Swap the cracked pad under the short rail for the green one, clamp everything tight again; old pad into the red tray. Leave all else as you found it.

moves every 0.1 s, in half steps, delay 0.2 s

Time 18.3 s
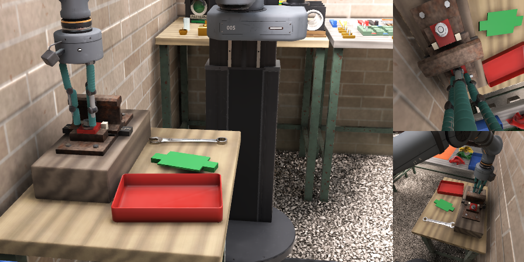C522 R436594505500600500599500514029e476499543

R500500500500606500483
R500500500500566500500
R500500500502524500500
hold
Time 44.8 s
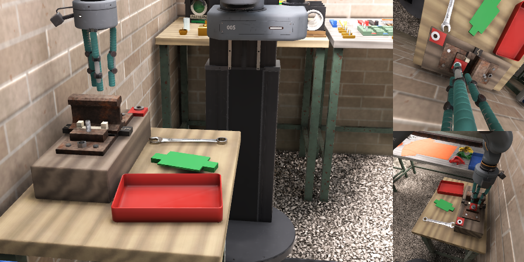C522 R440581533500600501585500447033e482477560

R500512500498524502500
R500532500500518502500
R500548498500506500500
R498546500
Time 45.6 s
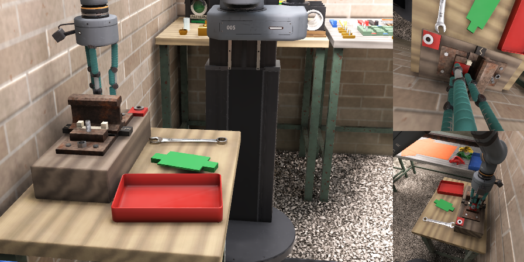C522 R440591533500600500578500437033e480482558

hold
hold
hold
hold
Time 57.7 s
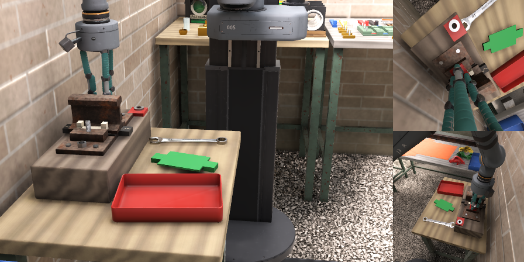C522 R440594534500600499598500479029e478482558

R500500500502566500500
hold
hold
R502500502500500500500
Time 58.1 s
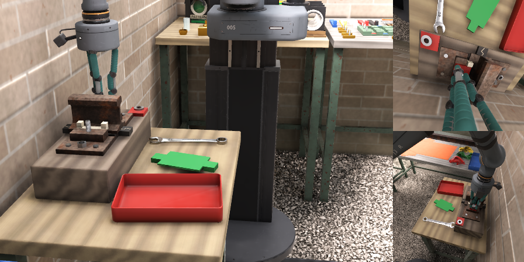C522 R440594534500600500575500434020e479483558

hold
R502500500500492500492
R502500500500452500500
R502500500500408500500
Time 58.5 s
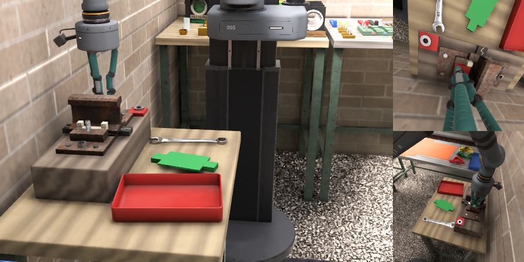C522 R440594533500600499575500434018e479483558

R502500500500388500500
R502500500500386500500
R502500500500384500500
R502500500500386500504
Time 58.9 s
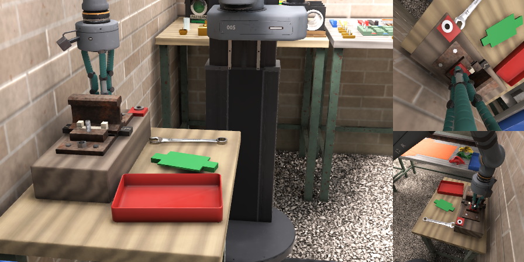C522 R440594533499600499600501497018e478481558

R502500500500386498500
R502500500500384498500
R502500500500386500500
R502500500500384500500
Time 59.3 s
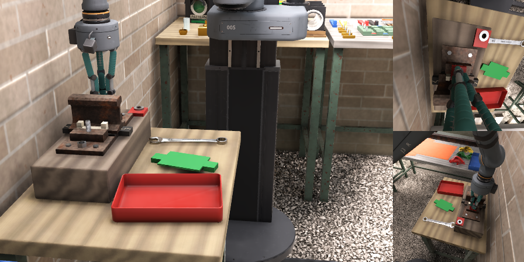C522 R440594533500600499559501581018e475479558

R502500500500386500500
R502500500500386498500
R502500500502386498500
R502500500500384500500
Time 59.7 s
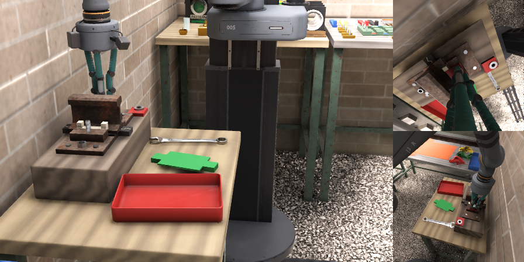C522 R440594533499600499486501599018e474478559

R502500500500386500500
R502500500500386500500
R500500500502386498500
R500500500502386498500
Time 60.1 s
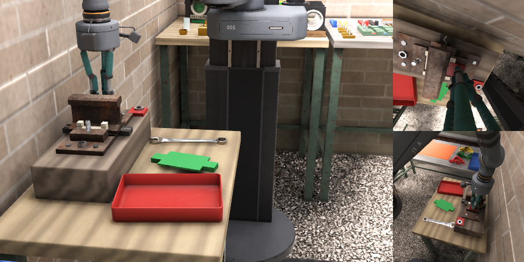C522 R440594534499600499410500543018e472477560

R500500500500386500500
R502500500500384500500
R500500500500386500500
R500500500500386500500
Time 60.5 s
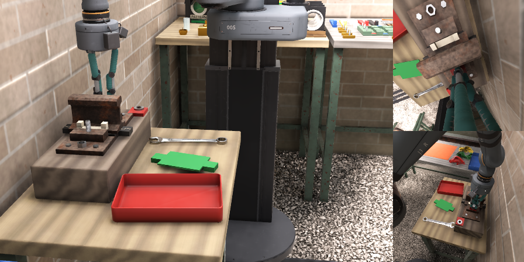C522 R440594533500600500405499469018e470476560

R500500500500386500500
R500500500500392500500
R500500500500434500500
R500500500500476500500
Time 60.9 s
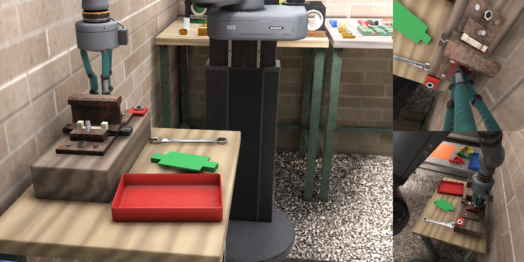C522 R440593534500600499470499405018e468476562

hold
hold
R500500500500550500511
R500500500500598500500
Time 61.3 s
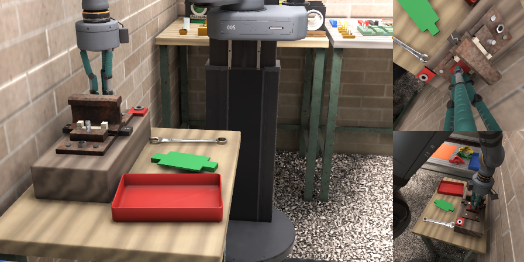C522 R440593534500600499481499402018e468476562

R500500500500614500500
R500500500500612500500
R500500500500616500500
R500500500500616500500
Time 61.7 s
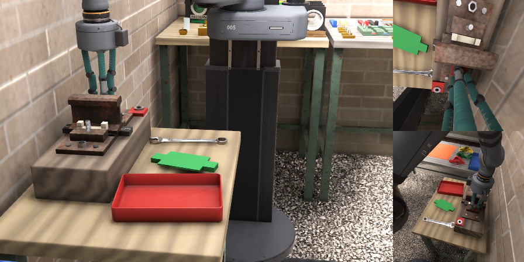C522 R440594534500600500423499436029e469476561

R500500500500616500500
R500500500500614500500
R502500500500614500500
R500500500500614500500
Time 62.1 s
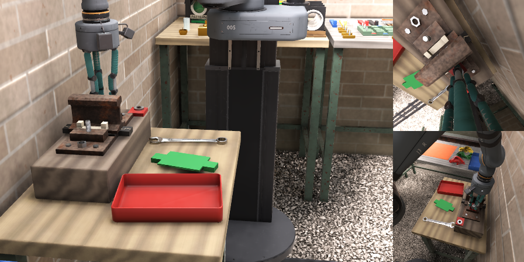C522 R440594534500600500402500519029e470477560

R500500500500614500500
R500500500500614500500
R500500500500614500500
R500500500502614500500
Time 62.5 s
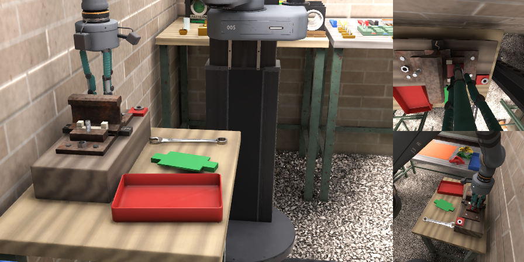C522 R440594534500600499451501587029e472477559

R500500500502616500500
R500500500500614502500
R500500500500612502500
R500500500500614500500
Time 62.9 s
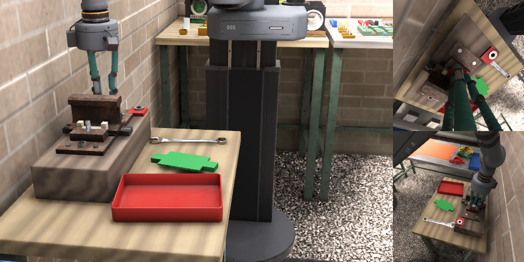C522 R440593534500600500536500593029e474479559

R500500500500616500500
R500500500502614500500
R500500500502614500500
R500500500500614500500
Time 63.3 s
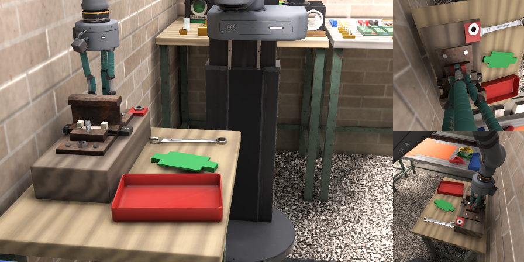C522 R440593534500600499594500533029e476480559

R500500500500614502500
R500500500502608502483
R502500500502566500500
R500500500500522500500
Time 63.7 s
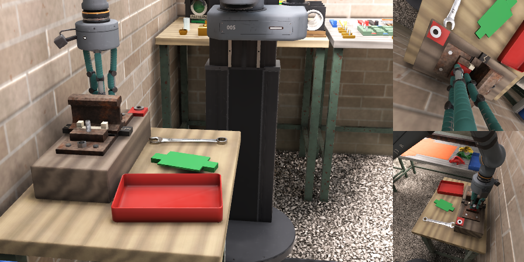C522 R440593534500600500581500442027e479482558

hold
hold
hold
R502500500500492500492
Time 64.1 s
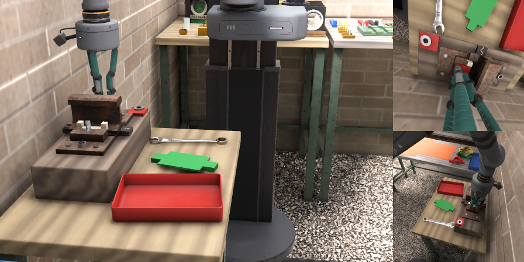C522 R440593533499600499575500434018e479482558

R502500500500452500500
R502500500500408500500
R502500500500388498500
R502500500500384498500
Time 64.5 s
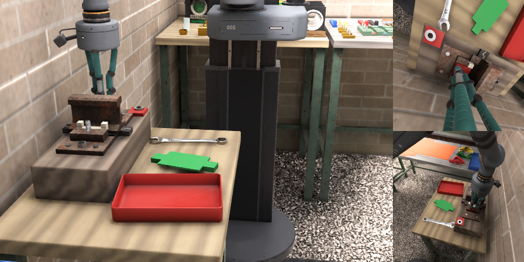C522 R440593533499600499589500455018e479482558

R502500500500386500500
R502500500500386500500
R502500500500386500500
R502500500500384500500
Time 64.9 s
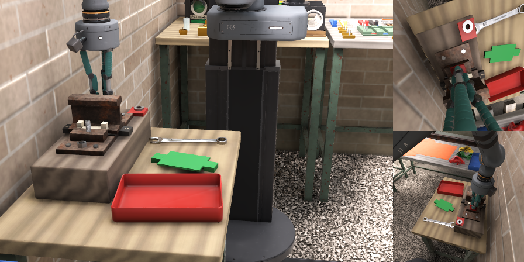C522 R440593533499600499588501548018e476480558

R502500500500386498500
R502500500500386498500
R502500500500386500500
R502500500500386500500
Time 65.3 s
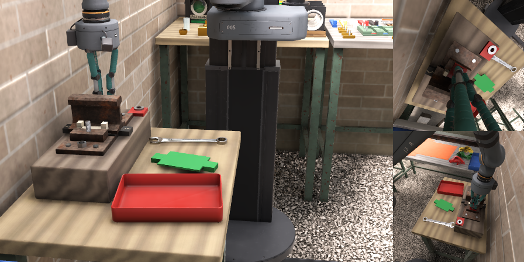C522 R440593533500600499529501596018e475479559

R502500500502384500500
R502500500502384498500
R502500500500384498500
R502500500500388498500
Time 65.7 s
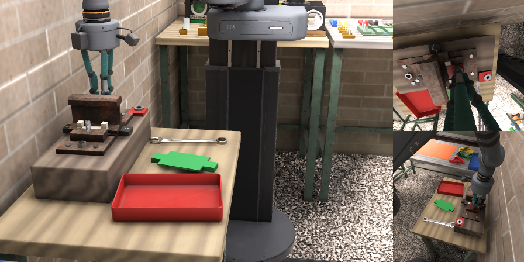C522 R440593533499600500436500577018e473477559

R502500500500384500504
R500500500500384500500
R500500500500384500500
R500500500500384500500
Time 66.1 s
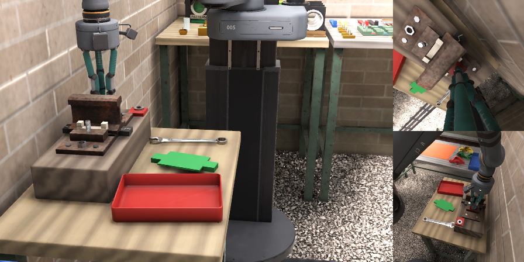C522 R440593534499600499401499512018e471476560

R500500500502386500500
R500500500502386500500
R500500500500386500500
R500500500500392500500
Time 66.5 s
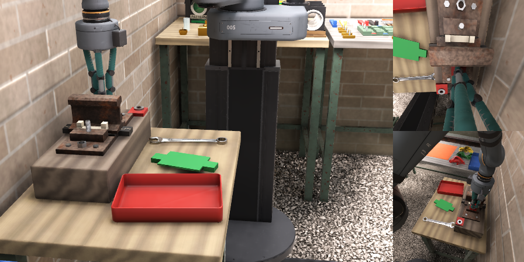C522 R440593533499600500427499432018e469476561

R500500500500434500500
R500500500500476500500
hold
hold
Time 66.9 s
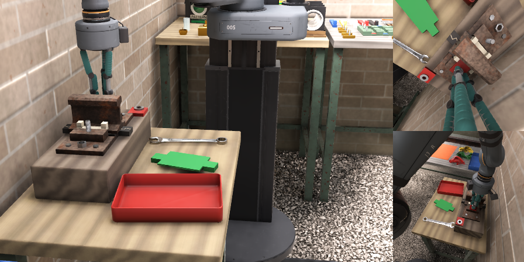C522 R440593534500600499480499402018e468476562

R500500500500548500511
R500500500500598500500
R500500500500614500500
R500500500500614500500
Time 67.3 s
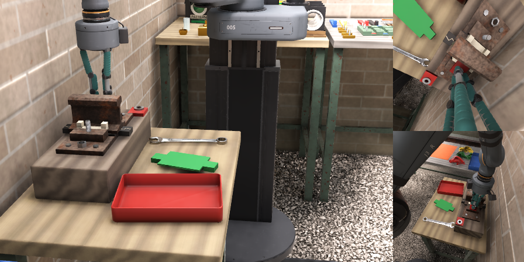C522 R440593534500600500447499415022e469476562

R500500500500616500500
R500500500500614500500
R500500500500614500500
R500500500500616500500
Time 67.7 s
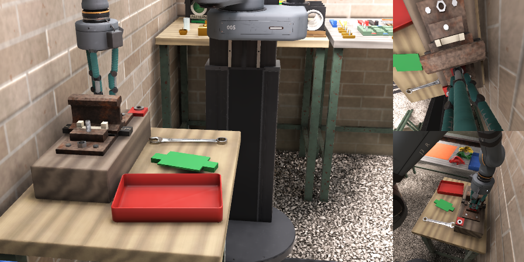C522 R440593534500600500403500475029e470476561

R500500500500614500500
R500500500500614500500
R500500500500614500500
R502500500500614500500
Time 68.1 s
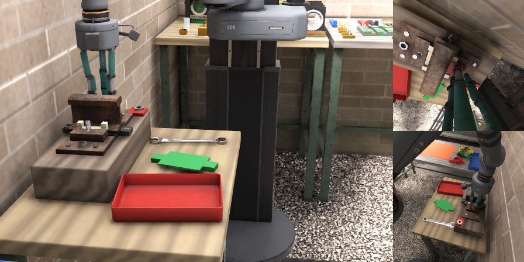C522 R440593534500600499426500567029e472477560

R502500500502616500500
R500500500502616500500
R500500500500614502500
R500500500500614502500e517510496
